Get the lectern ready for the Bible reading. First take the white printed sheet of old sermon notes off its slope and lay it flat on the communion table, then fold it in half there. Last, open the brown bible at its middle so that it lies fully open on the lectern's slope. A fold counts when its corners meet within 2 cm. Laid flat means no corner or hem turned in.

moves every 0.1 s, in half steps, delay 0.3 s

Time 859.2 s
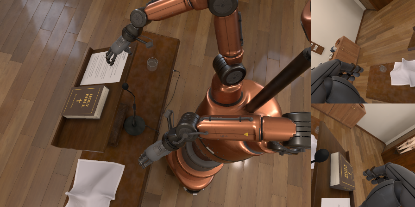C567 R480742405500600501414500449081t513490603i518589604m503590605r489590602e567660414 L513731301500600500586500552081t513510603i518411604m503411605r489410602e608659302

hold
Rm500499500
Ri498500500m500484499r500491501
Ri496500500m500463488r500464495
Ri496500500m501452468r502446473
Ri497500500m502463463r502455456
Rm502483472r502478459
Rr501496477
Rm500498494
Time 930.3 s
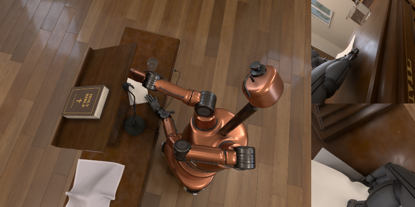C567 R488917451576563484435576493016t513519604i513560606m505536562r492534555e519831422 L526933424479595521546529416026t547413562i523378580m504371585r485378581e562855329

Lm500522517
Ri500499500
R501502502499500498500t500503499i500496499m500500499
R501502502499500496500t500504500i500495500m500500501
R501502502498502494500t500501500i500498500m500500501
R501502502496502495500t500501500i500498500m500500499r500500499
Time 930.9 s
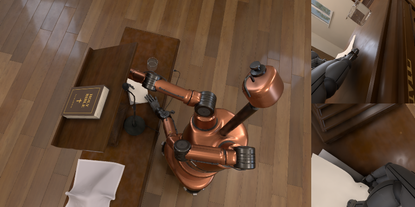C567 R488917451576562483436576492016t513519604i513559606m505536562r492534555e519831421 L526933424479595521546529416026t547413562i523378580m504371585r485378581e562855329

R503502500496502495500t500503500i500496500m500501500r500500501
R503502500498502494500t500504500i500495500r500500501
R500500500499500496500i500495500m500500501r500500501
R500500500499500496500t500504500i501496500
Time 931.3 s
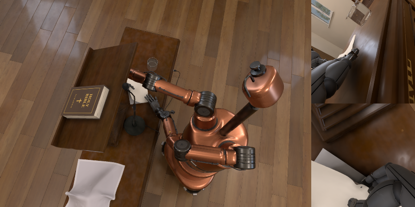C567 R489918451578559481439579492012t513522604i513556605m505536562r492534555e519834423 L526933424479595521546529416026t547413562i523378580m504371585r485378581e562855329

R500498500499500496500t500504500
R501498502499500496500i501497500
R500498500498502494500t500504500i500497500
R500498500499502496500t500501500i500497499
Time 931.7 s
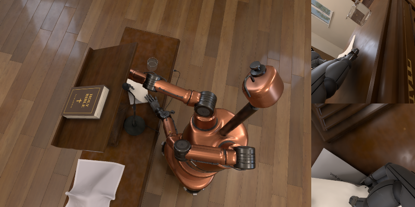C567 R489918451580556480442581491005t513526604i513551606m505537562r492534556e520837423 L526933424479595521546529416026t547413562i523378580m504371585r485378581e562855329

R500500500499500496500t500502500i500496499m500500498r500500498
R500498500499500496500t500504500i501495500m499500500r499500500
Ri500497500r500500501
Rt500504500i501496500m500500501r500500501
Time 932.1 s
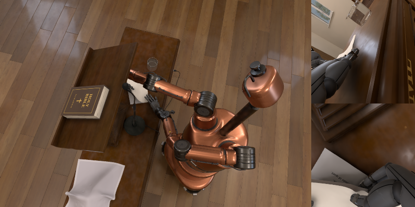C567 R489917451582553479444582491000t513530604i514547605m505537562r492534556e520840424 L526933424479595521546529416026t547413562i523378580m504371585r485378581e562855329

Rt500504500i501495499
Rt500504500
Rt499505500i500494498 Lm499522518
Rt499507499
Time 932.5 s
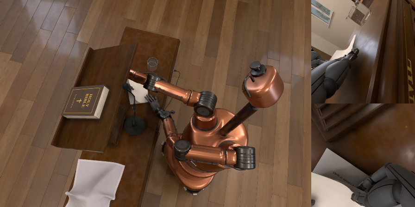C567 R490917451583552479446583491000t513533605i514544606m505537562r492534556e521841425 L526933424479595521546529416026t547413562i523378580m504371585r485378581e562855329

Rt500508499
Rt501506498m500500499r500500499
Rt501506498m500500498r500500498
Rt501507498i502493498
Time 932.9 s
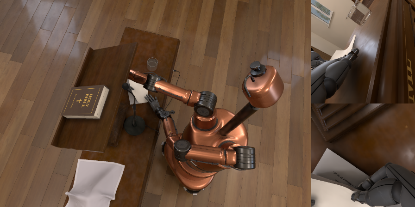C567 R490917450583552479446583491000t512533606i514544606m505537562r492534556e521842425 L526933424479595521546529416026t547413562i523378580m504371585r485378581e562855329

Ri501493498m500500498r500500498
hold
hold
hold
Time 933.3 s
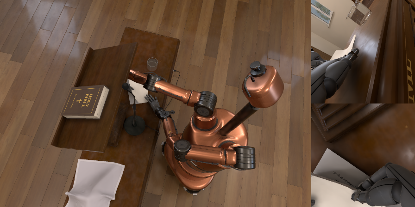C567 R490917451583552479446583491000t512534606i514544606m505537560r492534554e521841425 L527933424479595521546529416026t547413562i523378580m503371585r485378581e562855329

hold
Lm500522518
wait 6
Lm499523518
hold
hold
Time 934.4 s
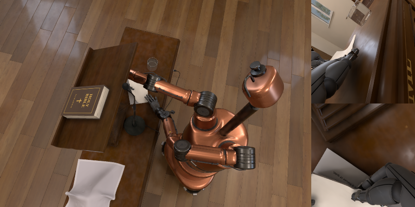C567 R490917450583552479446583491000t512534606i514544606m505537559r492534553e521841425 L526933424479595521546529416026t547413562i523378580m504371585r485378581e562855329

hold
Lm500523518
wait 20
Lm499523517
hold
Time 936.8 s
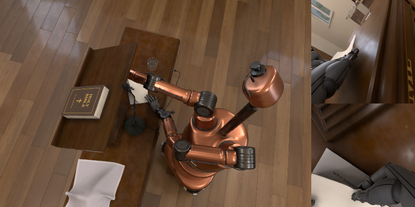C567 R490917451583552479446583491000t512534606i514544606m505537559r492534553e521841425 L526933424479595521546529416026t547413562i523378580m504371586r485378581e562855329

hold
hold
Lm500523518
Lm500524518
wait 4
Lm500524519
hold
hold
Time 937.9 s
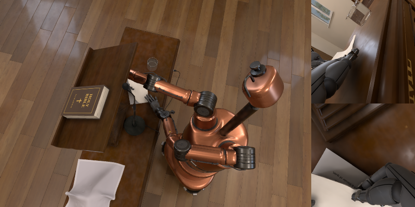C567 R490917451583552479446583491000t512534606i514544606m505537559r492534553e521841425 L526933425479595521546529416025t547413562i523378580m503371585r485378581e562855330

hold
hold
Lm500523518
R497496500500500497500
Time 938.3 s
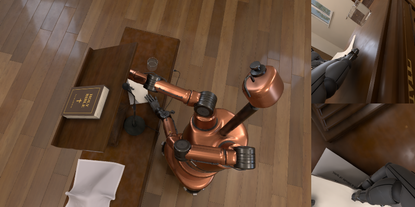C567 R490917451583552479446583491000t512534606i514544606m505537559r492534553e521841425 L526933424479595521546529416025t547413562i523378580m504371586r485378581e562855329

R497486500505496494500
R497476500507492490500
R498468497506492488500
R502470499504494489500
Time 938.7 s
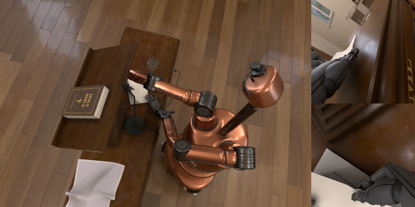C567 R490916451584551480447584491000t512534606i514544606m505537559r492534553e521842425 L526933424479595521546529416026t547413562i523378580m504371586r485378581e562855329

R506470501504496489500
R511472502503496490500
R515472503503498490500
R516472505503498490500
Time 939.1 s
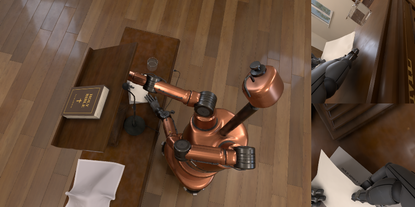C567 R490910450589544486454589492000t512534606i514544606m505537559r492534553e520842423 L526933424479595521546529416026t547413562i523378580m503371586r485378581e562855329

R516474505502498493500
R518476507502498493500 Lm502523518
R519476505501500492500 Lm503523518r500500501
R518478507502500493500
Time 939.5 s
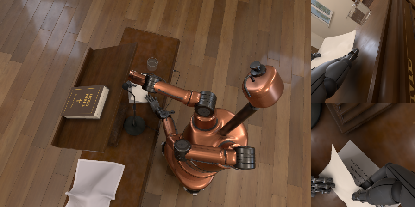C567 R494904451592538489461592493000t512534606i514544606m505537559r492534553e519836421 L526933424479595521546529416026t547413562i523378580m502371586r485378581e562855330

R508486504
R500492503 Lm503523518
R497496502500500500500
Lm504523518
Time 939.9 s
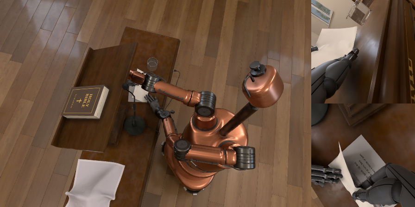C567 R499900452594534489466594495000t512536605i513546606m505537559r492534553e518830419 L526933424479595521546529416026t547413562i523378580m502371586r485378581e562855330

Lr500501500
hold
hold
Lm504523518
hold
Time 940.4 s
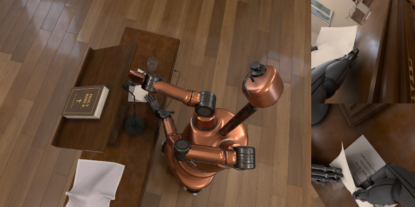C567 R499900452594533489466594495000t512536605i513546606m505537559r492534553e518830419 L526933424479595521546529416026t547413562i523378580m503371586r485378582e562855330

hold
R489510508500504507500 Lm504523518
R481526515501508512500
R479532516501510514500
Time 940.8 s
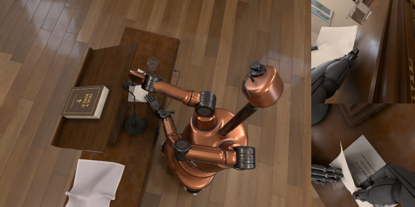C567 R499900452594533489466594495000t512536605i513546606m505537559r492534553e518830419 L526933424479595521546529416026t547413562i523378580m503371586r485379581e562855330

R480534513501510517500 Lm504523518
R480534510500510520500
R482532509499508518500
R486522505500506513500t501504499i501494498
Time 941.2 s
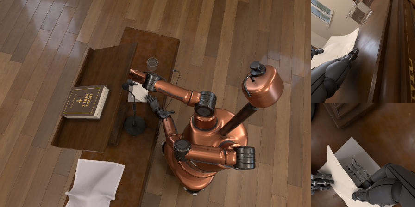C567 R495906454590541484458591497000t512535606i514545606m505537559r492534553e519834422 L526933424479595521546529416026t547413562i523378580m503371586r485379581e562855330

R494510502500504507500t501500499i501498499m500500502r500500501
R497504500501502504500t501494499i500505499m500500503r500500502
Rt501496499i500502499
R498502501500502503500t500490499i498508499r500500502
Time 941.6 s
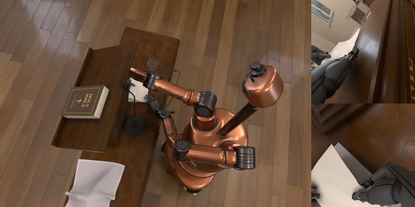C567 R492912455584551480448585500000t512535606i514545606m505537559r492534553e520836425 L526933424479595521546529416026t547413562i523378580m504371586r485379581e562855329

R498502501500502503500t500494500i499506500
Ri499504500
hold
hold
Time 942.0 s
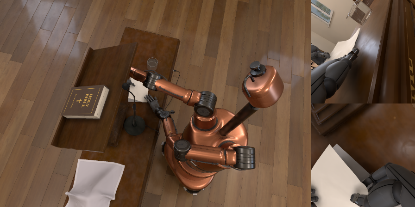C567 R491912455582553478446584501002t513529604i513550605m505537562r492534555e520835425 L526933424479595521546529416026t547413562i523378580m504371586r485379581e562855329

R498502501500500503500t500499500i500501500
R493508500501498512500t500497500i500503501
R484514499504498522500t500496500i500505501
R479514499505500524500i500504500
R477512500503500523500t500497500
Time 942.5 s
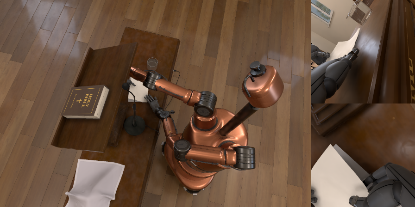C567 R491913455581555478444583501006t513526605i513553605m505537562r492534556e520834425 L526933424479595521546529416026t547413562i523378580m504371586r485379581e562855329

R476508501501500522500e497486492
R477504503500500520500e500486497
R478500501500500520500e504478502
R480494503502500519500e501478502
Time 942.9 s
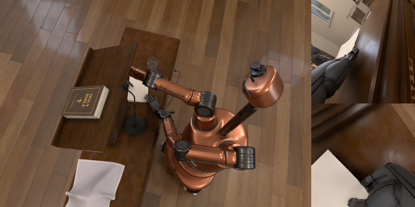C567 R486916455570568480431572502012t513522605i513557605m505537562r492534556e520828423 L526933424479595521546529416026t547413562i523378580m504371586r485379581e562855330

R486496501501500512500
hold
R500500500
hold
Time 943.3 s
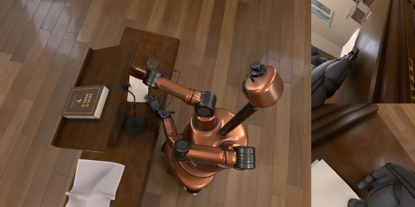C567 R481916456560577481421562502013t512521605i513557605m505537562r492534556e520825423 L526933424479595521546529416026t547413562i523378580m504371586r485379581e562855329

L504510499
L504494499
L506476501m503522517
L507466500
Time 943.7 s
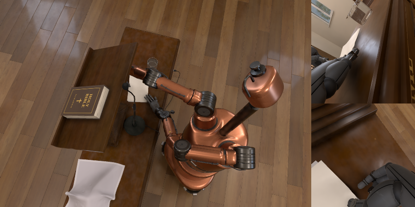C567 R481916455560578481421561503013t512521605i513557605m505537562r492534556e520824423 L526933424479595521546529416025t547413562i523378580m504371586r485379581e562855329

L503464498
L502476499m500501501
L501490502m498485489
Lm497483487
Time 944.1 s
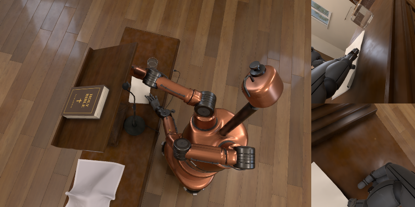C567 R481916456560578481421561502013t512521605i513557605m505537562r492534556e520824423 L526927424479596519544527415016t547413562i523378580m507390601r485379581e560849329

L499498498m497485488
R500494500500500503500t500501500 L499494496m499492492
R505468504498502511500 L499480483m499495495
R514442505497504520500 L499462466500498500500
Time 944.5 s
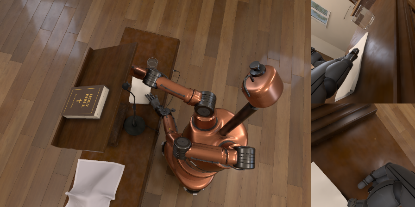C567 R481916456560578481421561502013t512521605i513557605m505537562r492534556e520824423 L526925424479596518544526414022t547413562i523378580m505378592r485379581e560845330

R529430508497506525500 L508452444500494500500
R545434513498506527500t500499500 L518452428500490500500
R566448520500506523500 L523452422500486500500
R584460524500506520500t500498500i500502500 L523452422499486498500
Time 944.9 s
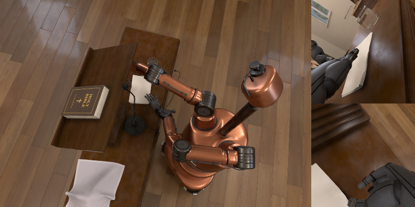C567 R483908456551583479415553503012t513522605i513557605m505537562r492534556e522814423 L526919419479596518545526415025t547413562i523378580m503371586r485379581e559841326

R589468525500504520500 L523454422499488498500
R593470527502504519500t500498500i499503500 L523458427500488500500e510464434
R593470527502506519500t500498500 L514474456500492500500
R592470525502506519500t500497500i500503500 L506490485
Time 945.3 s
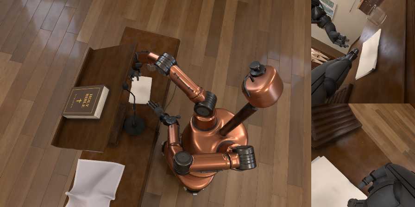C567 R497898461535591477407537507014t512520605i513558605m505537562r492534556e534794429 L531909402478596516553526419026t547413562i523378580m503371586r485379581e558834308

R591472527501504517500i500502500
R587474525501504517500
R554482514
R519494505 L500500500
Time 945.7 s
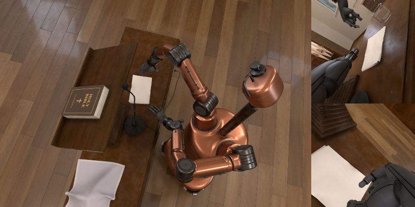C567 R517892466520595477403523512018t512518605i513561605m505537562r492534556e550782436 L533904394477596515557526422026t547413562i523378580m503371586r485379581e559829299

R500500500500500500500
hold
L500500500
hold
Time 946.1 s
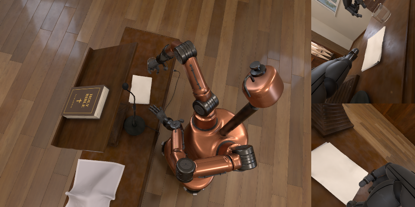C567 R526889469514596477402517513019t512517605i513561605m505537562r492534556e558778438 L533904394477596515557526422026t547413562i523378580m503371586r485379581e559829299

hold
R500500500 L507482462500496500500
L511464426500490500500
L515458411500488500500
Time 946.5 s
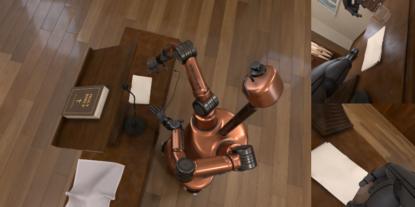C567 R526889469514596477402517513019t512517605i513561605m505537562r492534556e558778438 L533904394477596515557526422026t547413562i523378580m503371586r485379581e559829299

L516458412500490500500
L515458413499490498500
L513460415499490498500e549468420
L512460413500490500500
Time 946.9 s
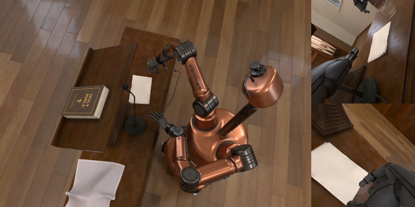C567 R526889469514596477402517513019t512517605i513561605m505537562r492534556e558778438 L536897379476596513562526426026t547413562i523378580m503371586r485379581e563824287

L509458413500488500500
L501456416500486500500e564460436
L496458415500486500500e570466439
L487456414500486500500e572458450
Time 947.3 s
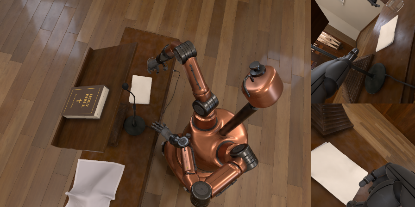C567 R526889469514596477402517513019t512517605i513561605m505537562r492534556e558778438 L538888360475596511568526431026t547413562i523378580m503371586r485379581e574817270

L481456416499484498500
L477456420499482498500
L476458425500484500500
L485474454500490500500
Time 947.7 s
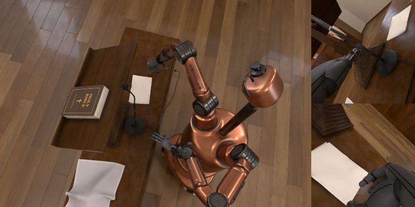C567 R526889469514596477402517513019t512517605i513561605m505537562r492534556e558778438 L537878341474596509575526439026t547413562i523378580m503371586r485379581e589808257

L495492484500496500500
hold
hold
hold
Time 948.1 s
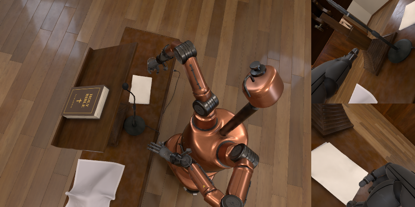C567 R526889469514596477402517513019t512517605i513561605m505537562r492534556e558778438 L533872328474596506580525446026t547413562i523378580m503371586r485379581e601797253

R500496500 L500496500
R500490500e495492496 L500490500e501488502
R500482500e493484498 L500482500e500482500
R500476500e496478501 L502478499e499478498
R501472502e500472503 L502472499e499474498
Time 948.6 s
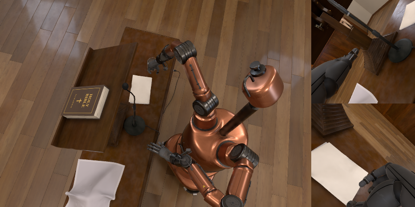C567 R526889469514596477402517513019t512517605i513561605m505537562r492534556e558778438 L533871328473596506580526446026t547413562i523378580m503371586r485379581e601797253

R501466502e501466502 L501466502e500466500
R500460500e502462499 L501460502e501460502
R500454500e502456496 L500454500e504452502
R502450499e502454496 L500450500e504450502
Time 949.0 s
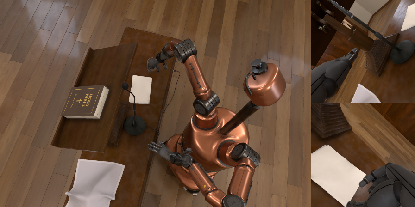C567 R526883469514596477402517513019t512517605i513561605m505537562r492534556e557773437 L533866328473596506580526446026t547413562i523378580m503371586r485379581e601792253

R502450499e503454498 L500450500e504452502
R500456500e500458500 L500456500e501458502
R500462500e498462501 L500462500e499462498
R500458500e500460500 L500458500e500458500
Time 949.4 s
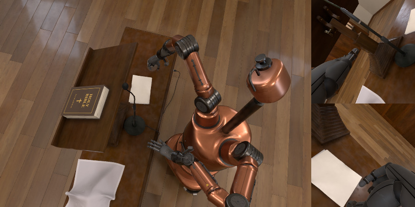C567 R526874469514596478402517513019t512517605i513561605m505537562r492534556e558764437 L533857328473596506580525446026t547413562i523378580m503371586r485379581e602782254

R500460500e498460501 L500460500e500460500
R500460500e498460501 L500458500e500460500
R500458500e500460500 L500458500e500458500
R500458500e500460500 L500460500e500460500
